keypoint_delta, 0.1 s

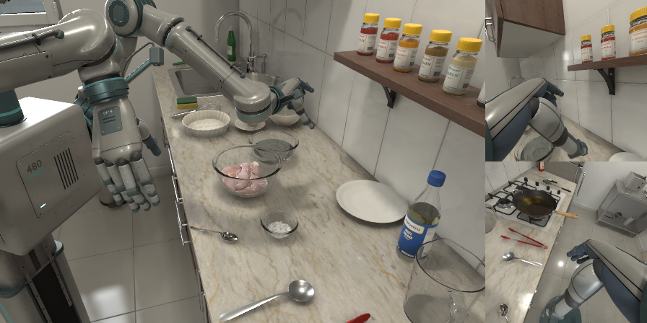R -149 318 476, 25 92 29, 11 27 -96, 93, tips 15 -10 122, 21 103 119, 4 105 123, -13 105 119, -28 101 98. L 177 346 836, 69 66 29, -11 49 -87, 65, tips 15 10 122, 16 -103 119, 6 -36 87, -9 -31 79, -18 -32 71. Camera 1545, 0 52 85, 100 0 0

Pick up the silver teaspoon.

R500500500 L489505495497499501498512485t500491500i499508503m500500500r500500500l500500501
